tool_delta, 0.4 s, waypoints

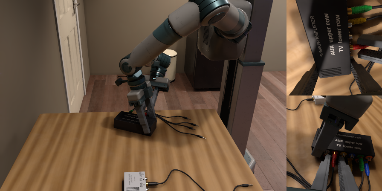R 13 589 990, -28 64 -72, -93 1 36, 19. L 30 600 912, 28 95 -11, 37 0 93, 70. Camera 632, 0 46 89, 100 0 0

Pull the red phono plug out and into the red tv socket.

R500500500500500500481 L501501501500501500490
